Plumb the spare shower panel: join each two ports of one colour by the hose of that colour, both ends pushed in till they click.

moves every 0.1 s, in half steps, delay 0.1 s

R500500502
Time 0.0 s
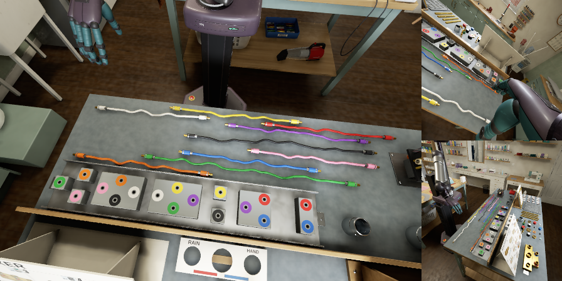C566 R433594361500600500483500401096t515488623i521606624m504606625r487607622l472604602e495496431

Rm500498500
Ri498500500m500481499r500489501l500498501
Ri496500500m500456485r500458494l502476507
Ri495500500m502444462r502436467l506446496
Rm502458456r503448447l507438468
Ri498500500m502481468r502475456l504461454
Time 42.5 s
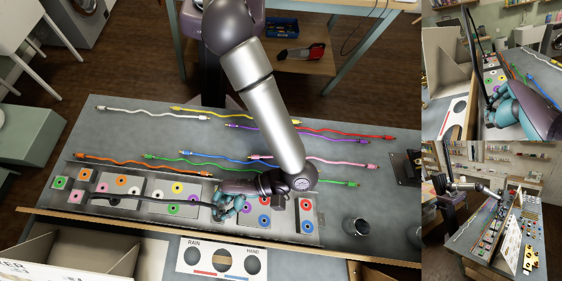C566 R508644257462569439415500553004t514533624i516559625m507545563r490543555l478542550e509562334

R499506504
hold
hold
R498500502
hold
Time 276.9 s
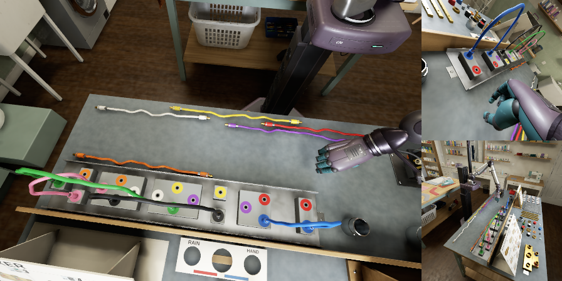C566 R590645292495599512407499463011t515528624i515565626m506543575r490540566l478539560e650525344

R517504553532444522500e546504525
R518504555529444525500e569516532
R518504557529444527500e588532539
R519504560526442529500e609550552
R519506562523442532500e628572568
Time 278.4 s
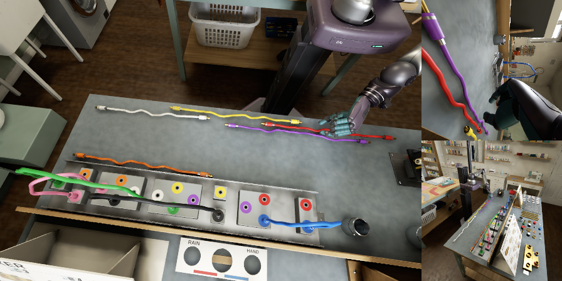C566 R599647328426567510486500401011t515528624i515565626m506543575r490540566l478539560e702570395

R500500502
B500499500
B500494500
B500483500
B500471500
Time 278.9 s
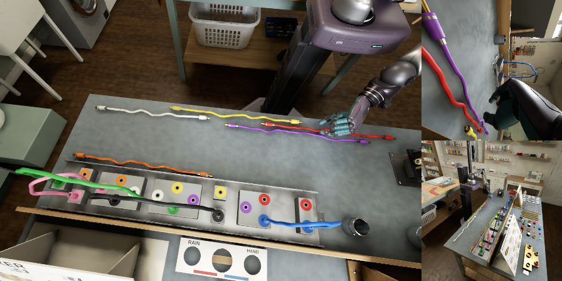C566 R599647328426567510486500401011t515528624i515565626m506543575r490540566l478539560e701570395

B501459501
B501450501
B501443501
B501438500
B501435501
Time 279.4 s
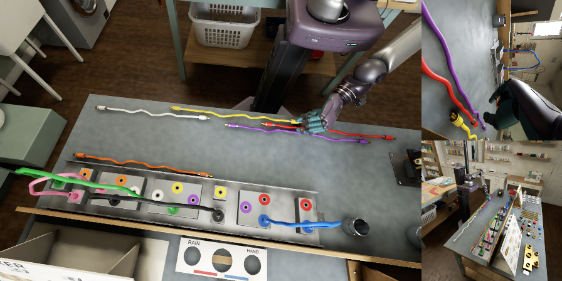C566 R576647330426567510486500401011t515528624i515565626m506543575r490540566l478539560e679570398

B501435501
B501437501
B501441500
B501448500
B500456501
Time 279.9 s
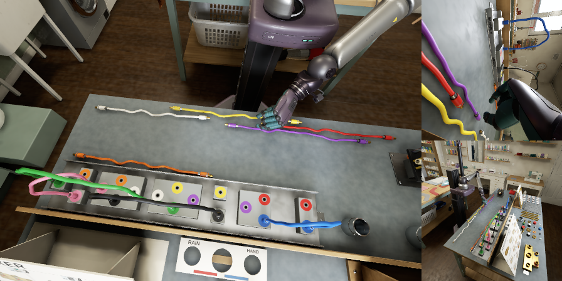C566 R542647334427567510487500401011t515528624i515565626m506543575r490540566l478539560e645570402

B500466501
B500477500
B500489500
hold
hold
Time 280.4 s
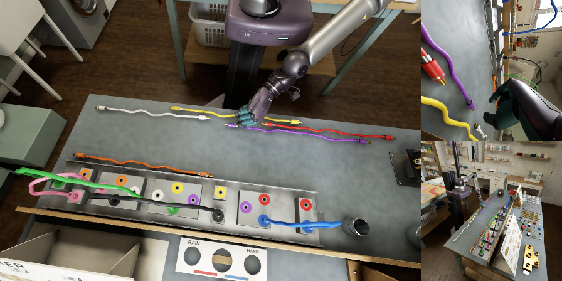C566 R525647336427567510487500401011t515528624i515565626m506543575r490540566l478539560e628569404

hold
hold
hold
hold
hold
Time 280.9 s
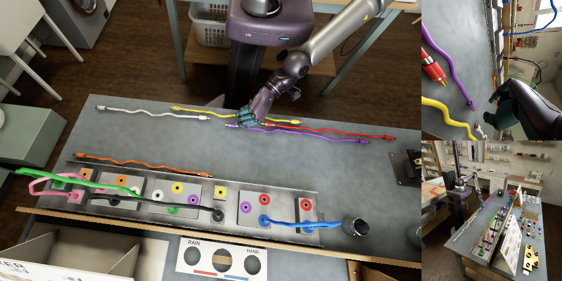C566 R526647336426567510487500401011t515528624i515565626m506543575r490540566l478539560e629570404

hold
hold
Re499486494
Re497478487
hold
Re496482489
